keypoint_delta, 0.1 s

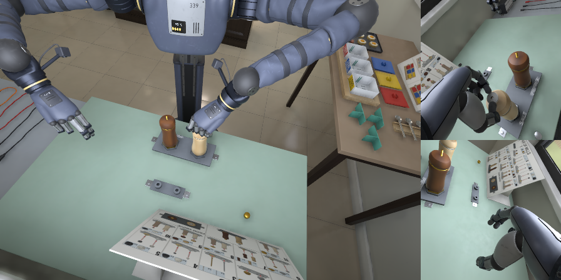R -349 519 371, 0 100 0, 78 0 -63, 68, tips 15 5 125, 24 88 126, 7 88 125, -10 40 66, -21 39 60. L 15 535 404, -8 98 20, 82 -5 58, 8, tips 17 -30 107, 18 -62 108, 6 -44 67, -10 -42 60, -21 -40 54. Base. Camera 711, 7 83 55, 100 -9 0

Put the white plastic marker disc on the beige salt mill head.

R500500500503500497496500503t500500500i500500500m500500500r500500500l500500500 L500507500493501495507500504t500497498i500504498m500500500r500500499l500500500 B500500500
